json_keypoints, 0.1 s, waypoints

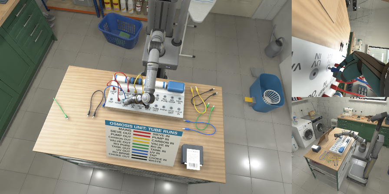R 548 -152 78, -57 -40 -72, 57 -82 1, 3, tips 14 27 104, 14 49 106, 6 38 53. Base. Camera 1068 42 1191, -45 -5 -89, -15 99 2
{"arm": {"points": [616.3, -104.1, 164.4, 541.7, -142.9, 78.0, 555.0, -162.0, 78.2], "thumb": [13.9, 27.3, 104.5], "index": [13.6, 48.6, 105.6], "middle": [5.8, 37.9, 52.9]}, "base": [0.0, 0.0, 0.000]}

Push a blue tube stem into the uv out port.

{"arm": {"points": [609.8, -108.3, 170.1, 543.8, -143.1, 75.6, 555.2, -159.5, 75.7], "thumb": [14.9, 40.8, 100.0], "index": [15.6, 35.1, 100.7], "middle": [5.7, 37.6, 53.1]}, "base": [0.0, 0.2, 0.000]}
